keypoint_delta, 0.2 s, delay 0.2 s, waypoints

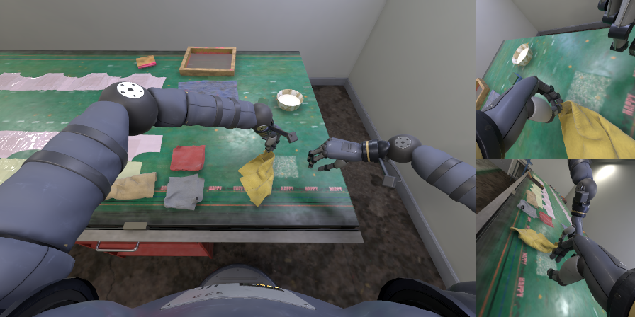R 259 538 346, -32 94 12, -88 -34 32, 20, tips 15 29 124, 24 64 126, 6 65 125, -10 40 66, -21 40 60. L 115 576 447, -9 99 -12, -61 -14 -78, 0, tips 17 -43 122, 24 -55 125, 7 -53 124, -10 -43 56, -22 -42 51. Base. Head 0 55. Camera 1500, 0 82 57, 100 0 0

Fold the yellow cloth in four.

R500500500t500500500m500499501l500500500 L511524513505501507505500508t501486494i498510496m499507496r500500500l500500500 B500500500
